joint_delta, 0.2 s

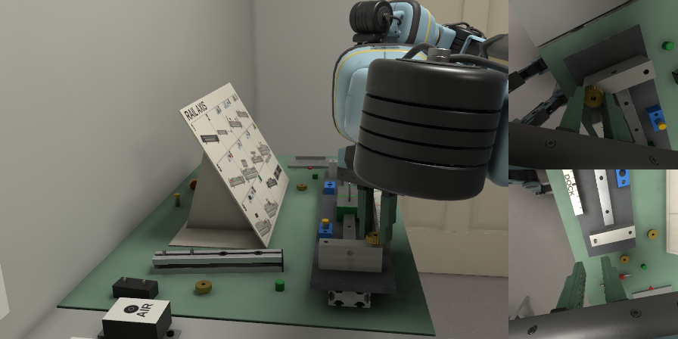R joints 150 79 -103 123 -73 103 -44, 370 -380 1065, 0 0 -100, 100 0 0, 22. L joints 124 28 -93 122 -83 87 147, 375 76 970, 0 0 -100, 80 -60 0, 23. Torso joints 415. Base. Camera 425 764 1268, 18 -94 -28, -98 -17 -3

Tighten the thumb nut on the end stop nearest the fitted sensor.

R497500498500498497499500 L488500507496494507217477 T502 B500500500
